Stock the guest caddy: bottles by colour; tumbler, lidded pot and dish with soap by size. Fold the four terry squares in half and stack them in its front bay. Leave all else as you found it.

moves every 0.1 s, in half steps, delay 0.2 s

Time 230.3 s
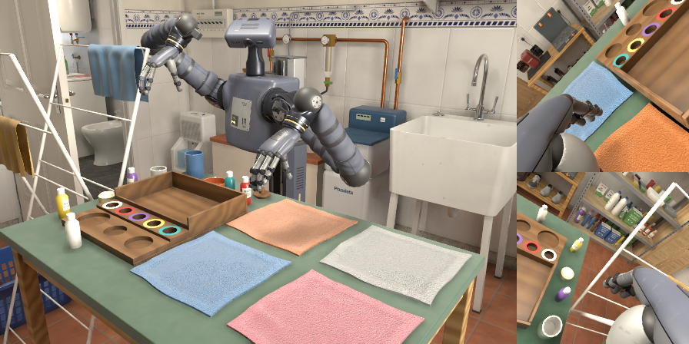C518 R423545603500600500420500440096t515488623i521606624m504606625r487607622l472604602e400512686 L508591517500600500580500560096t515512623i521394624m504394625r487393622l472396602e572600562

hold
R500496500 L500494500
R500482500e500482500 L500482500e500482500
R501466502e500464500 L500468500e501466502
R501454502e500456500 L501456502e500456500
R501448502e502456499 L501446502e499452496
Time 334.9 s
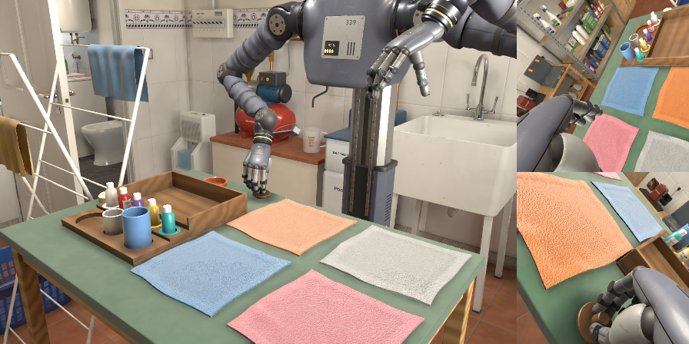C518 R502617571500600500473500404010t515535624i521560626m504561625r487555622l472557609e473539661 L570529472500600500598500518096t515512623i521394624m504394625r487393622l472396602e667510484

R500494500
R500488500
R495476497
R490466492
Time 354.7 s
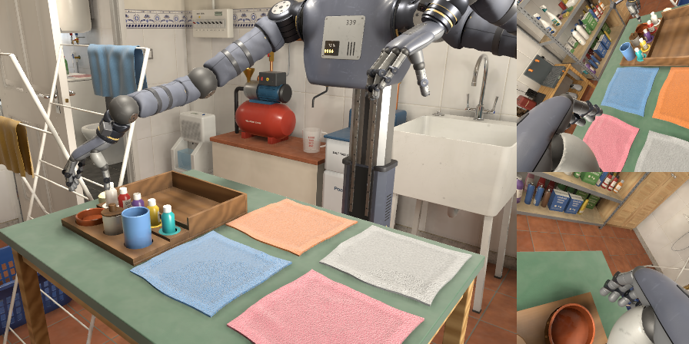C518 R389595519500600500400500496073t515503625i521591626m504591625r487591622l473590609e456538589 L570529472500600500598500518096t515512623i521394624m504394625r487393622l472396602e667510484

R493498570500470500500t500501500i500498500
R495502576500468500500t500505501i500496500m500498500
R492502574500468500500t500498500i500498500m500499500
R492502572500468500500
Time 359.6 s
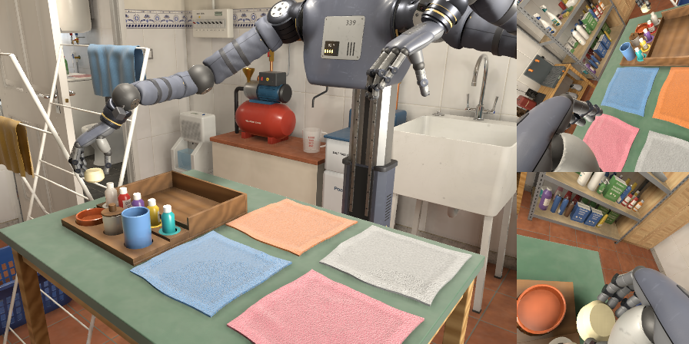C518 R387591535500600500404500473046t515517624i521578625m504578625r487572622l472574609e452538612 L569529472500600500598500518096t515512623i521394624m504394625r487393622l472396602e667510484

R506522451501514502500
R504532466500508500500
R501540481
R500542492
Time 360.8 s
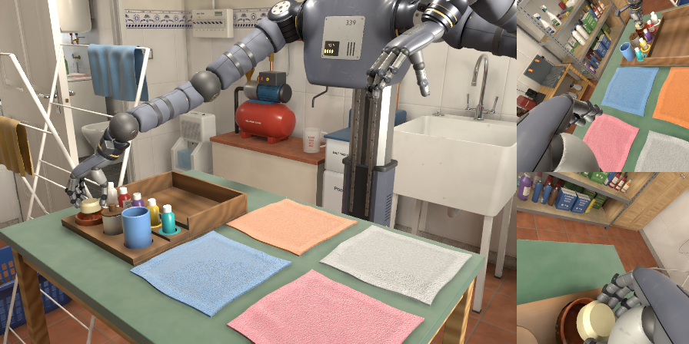C518 R389607518500600500400500492046t515517624i521578625m504578625r487572622l472574609e459540585 L569529472500600500598500518096t515512623i521394624m504394625r487393622l472396602e667510484

R500502500
R500508500
R502512501
R502516501
R502518499
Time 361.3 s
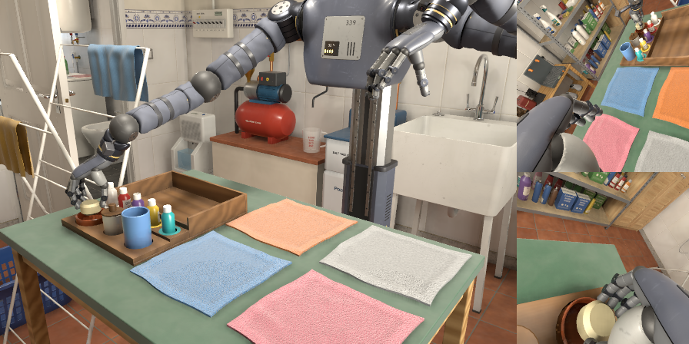C518 R389608518500600500400500492046t515517624i521578625m504578625r487572622l472574609e460540584 L570529472500600500598500518096t515512623i521394624m504394625r487393622l472396602e667510484

R500516500
R501512502
R501508502
R500504500
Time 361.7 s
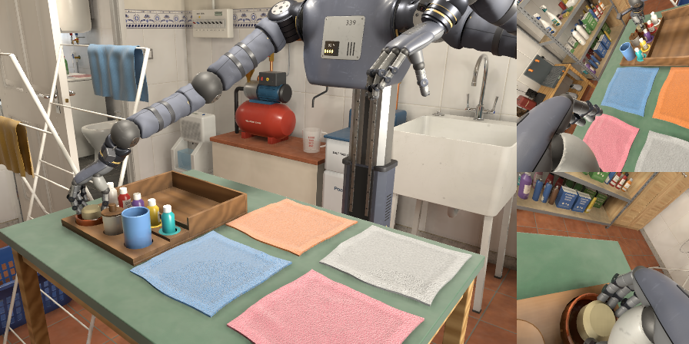C518 R389611518500600500400500492046t515517624i521578625m504578625r487572622l472574609e461541583 L569529472500600500598500518096t515512623i521394624m504394625r487393622l472396602e667510484

hold
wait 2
Rt500507500i500496500m500497500
Rt499500500i500499500m500499500
Rt500499500i500501500m500502500r500502500l500502500
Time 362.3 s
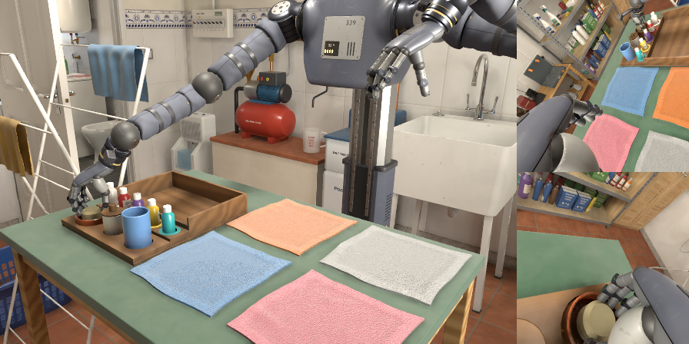C518 R389612518500600500400500492046t515517624i521578625m504578625r487572622l472574609e461541582 L569529472500600500598500518096t515512623i521394624m504394625r487393622l472396602e667510484

Rt500498500i500503500m500503500r500503500l500503500
Rt500497500i500504500m500504500r500505500l500505500
Rt500493500i500506500m500505500r500510500l500509500
Rr500510500l500510500
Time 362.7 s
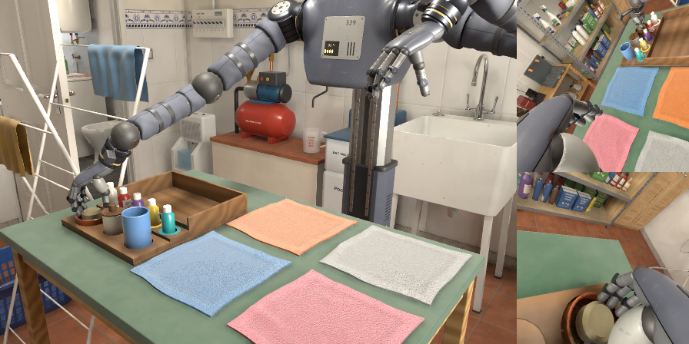C518 R389612518500600500400500492050t515515624i521580625m503580625r487574622l472576609e461541582 L569529472500600500598500518096t515512623i521394624m504394625r487393622l472396602e667510484

Rt501493500i500506500
Rt501498500i500505500l501503500
Ri500505500
Rt500501500m501500500
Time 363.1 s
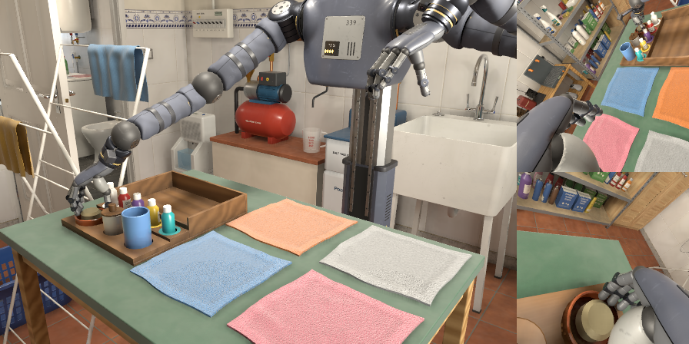C518 R389612518500600500400500492061t515508624i521584625m503584625r487584622l472587609e461541582 L570529472500600500598500518096t515512623i521394624m504394625r487393622l472396602e667510484

Ri500505500
hold
hold
R498492501 L498506501t500492501i500508501m500508500r500509500l500506503
R498480501i501505500e491494515 L497514503t500489501i500512501m500512500r500512500l500509505
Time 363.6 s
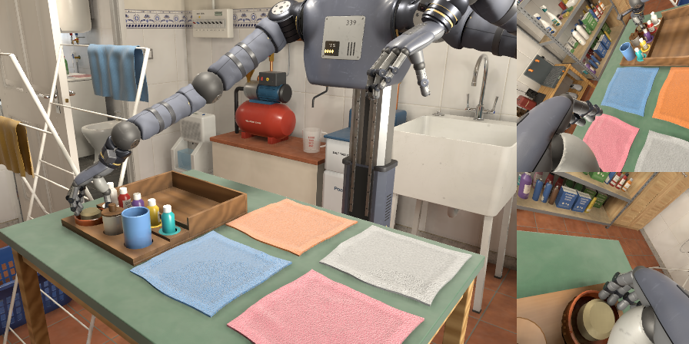C518 R389612518500600500400500492061t515509624i521585625m504584625r487585622l473587609e461541582 L570529472500600500598500518096t515512623i521394624m504394625r487393622l472396602e667510484

R500462500i500498500e485492522 L497526503t500488501i500513501m500512500r500512500
R501450502i500496500e484492525 L497532503t500488500i500511500m500512500r500512500l501506503
R502466501 L499522502t500488500i500511500m500512500r500512500l501508503
R502488499i500498500 Lt500488500i500511500m500512500r500512500l501510502
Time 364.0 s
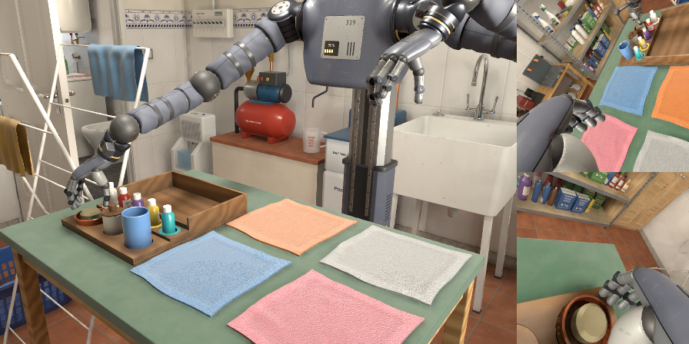C518 R389608518500600500400500492063t515509624i521589625m504584625r487585622l473587609e459540585 L569532472500600500598500518081t515502624i521406625m504405625r488404622l472403606e667513485

Ri500499500 Lt500498500i500501500m500504500r500505500l500508501
Lt500490500i500504500m500502500r500505500l500507500
R500496500t500504500i500496500m500496500r500496500l500496500 L501502502t500497500i500504500m500504500r500504500l500503500
R500472500t500505500i500495500m500495500r500495500 L499518504i500505500m500505500r500504500l500504500
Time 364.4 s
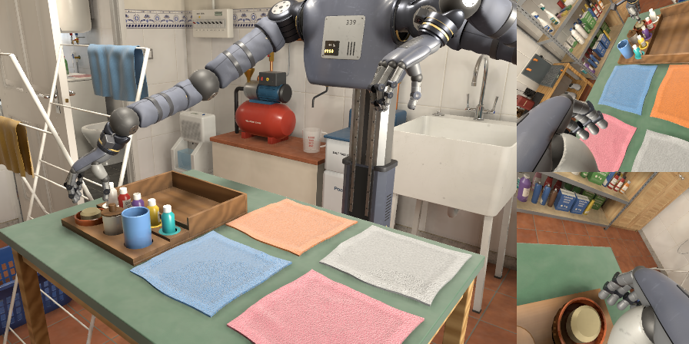C518 R389603518500600500400500492061t515509624i521585625m504584625r487585622l473587609e458539587 L569535473500600500598500518058t515490624i521417626m504417625r488418622l473415609e667514485

R501448502t500505500i500495500m500495500r500495500l500496500 L495534505i500501500m500502500
R509442502500498500500t500505500i500496500m500496500r500496500l500496500 L493540506500498500500t501485498i500507499m500503499
R523450500500494500500t500504500i500498500m500499500 L493542506500496500500t500498500i500502500m500502500
R548468502500490500500t500502500i500498500m500498500l500498500 L490542511501492502500t500492499i500506499m500504499
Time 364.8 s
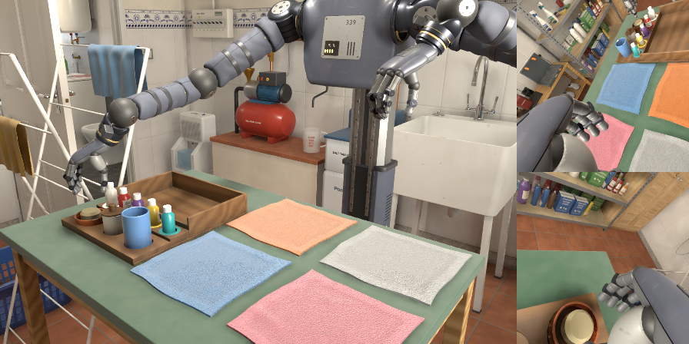C518 R389596518500600500400500492051t515514624i521580625m504579625r487580622l473582609e457539589 L568540473500600500598500518050t515486624i521421626m504421625r488422622l473420609e666517486

R571484504498486499500t500503500i500497500 L487538514502488501500t499506500i500498500m500500501
R586494505498484499500t499500500i500499500 L487538514502486501500t500504500
R590496504498482499500e503516551 L487538514502486501500
R594498503497480497500 L487540514502484501500
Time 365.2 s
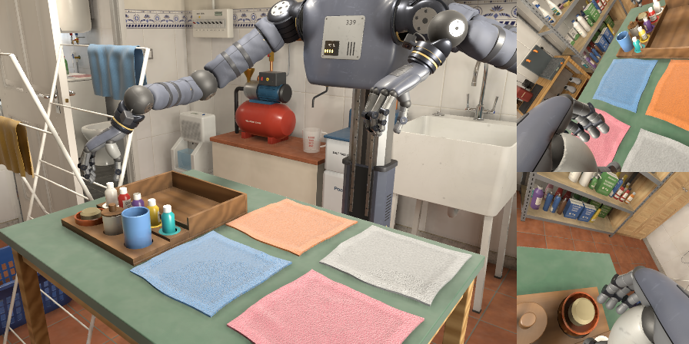C518 R401589519500600498401500484045t516517624i521577625m504577625r487578622l473580609e456541598 L566549476500600501597500525041t515480624i521425625m504423625r488422622l473420609e666521488

R594498504497480497500t500499500 L485538514502484501500
R594500504498480499500 L485538514502484501500
R594498504498480499500 L485540514502484501500
R594498503497482497500 L487540514502484501500
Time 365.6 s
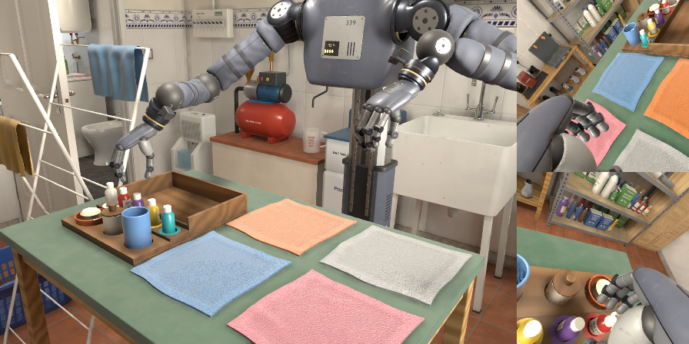C518 R419589520501600497404500471045t515517624i521577625m504577625r487578622l473580609e457545609 L563557478498600503594500535045t515483624i521423625m504422626r488422622l473420609e664528490

R592498503499482496500 L487538514502484501500
R592498503499480498500 L487540514502484501500
R592498505498480499500e508508516 L487540514502486501500
R594498503497482497500e509508512 L485538514502486501500
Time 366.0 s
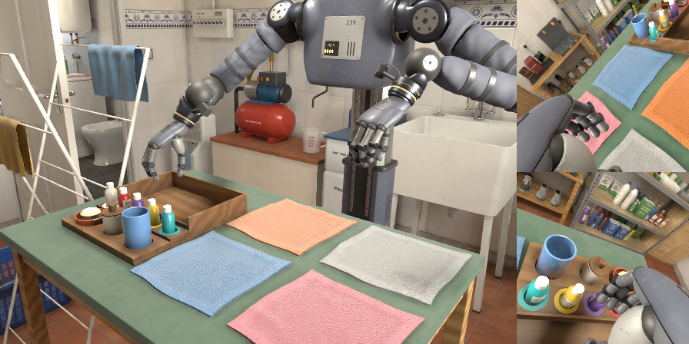C518 R443588521503600495410500456046t515516624i521577625m504577625r487578622l473580609e460548615 L559567482497600505588501548045t515483624i521423625m504422626r488422622l473420609e661537493

R592498505498482499500 L486538516502484501500
R590500505498482499500 L486540516502484501500
R589504508498482499500 L482540519502486501500
R584510511498484499500 L479538524501486502500
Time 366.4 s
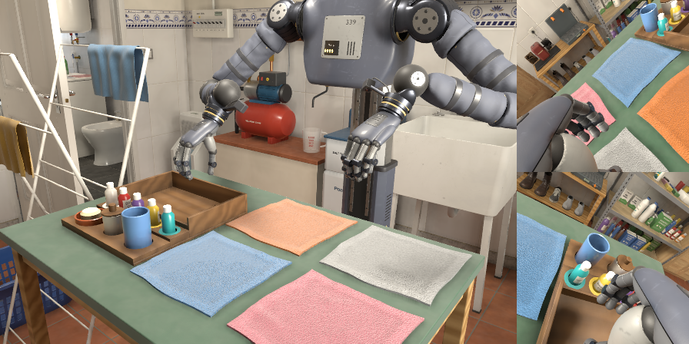C518 R464588522504600494418500443046t515516624i521577625m504577625r487578622l473580609e462550617 L556576485495600507582500558045t515483624i521423625m504422626r488422622l473420609e657546499

R578514515497486497500 L476536527501486502500
R577516517497486497500 L475536529501486504500
R575518518496486499500e518516512 L475536529501488504500
R575518518496488499500e519516510 L475536529501488504500
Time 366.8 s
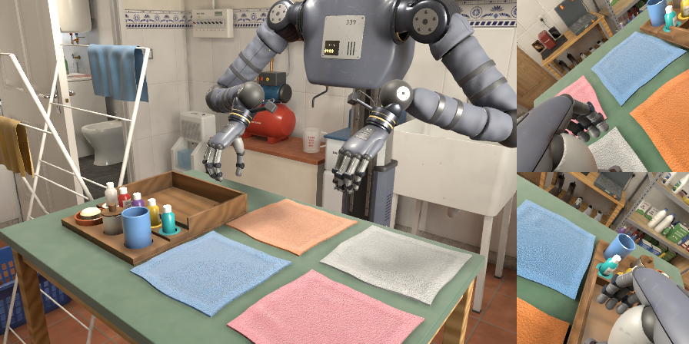C518 R482590525506599492425499434046t515516624i521577625m504577625r487578622l473580609e467555619 L551584490492599507575501566045t515483624i521423625m504422626r488422622l473420609e652556507

R575518518498488499500 L475534529501488504500
R570520517498488499500 L475534529501488502500
R564522516498490499500 L477536524501490502500
R545526513498492499500 L482538519501494502500
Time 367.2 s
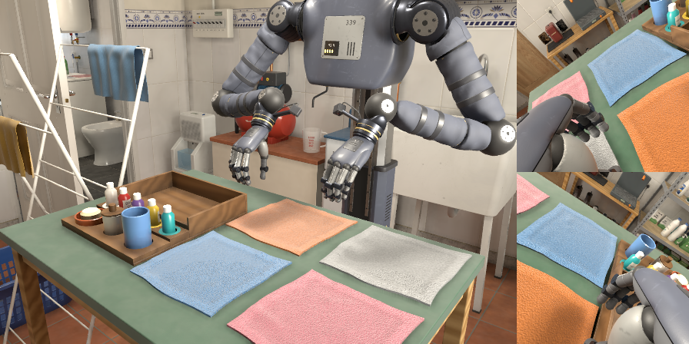C518 R499594529508599490432498427046t515516624i521577625m504577625r487578622l473580609e472559622 L545592497489599507568502573045t515483624i521423625m504422626r488422622l473420609e647564517

R525530510 L487536514
R510528508 L492528508500498500500
R505518505 L495518503
hold
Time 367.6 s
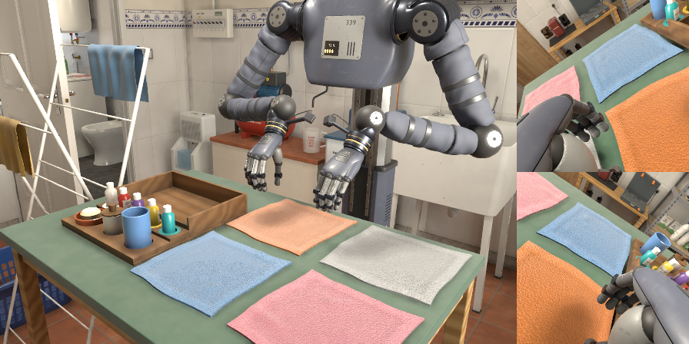C518 R507600531509599489435497424046t515516624i521577625m504577625r487578622l473580609e477562624 L541600501488599507565503576045t515483624i521423625m504422626r488422622l473420609e643567524

R500502500
L500500500
hold
R500500500
R500510500e495506497 L500510500e501508498
R500526500e495522497 L500526500e501524498
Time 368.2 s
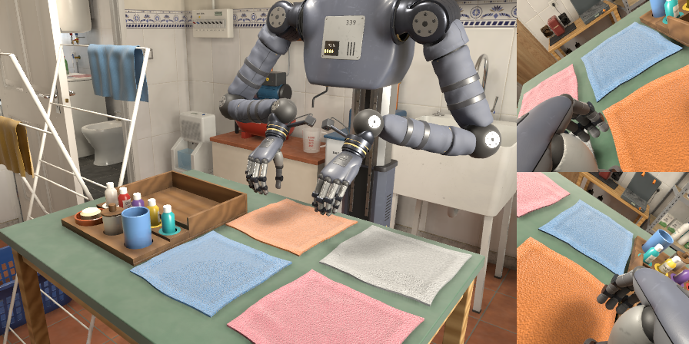C518 R508602532509599489435497424046t515516624i521577625m504577625r487578622l473580609e477562625 L541602501488599507565503576045t515483624i521423625m504422626r488422622l473420609e642568526

R500540500e498536501 L500540500e502536499
R500548500e503542503 L500548500e502540501
R500548500e503542503 L500546500e502540501
R500540500e500540500 L500540500e500540500
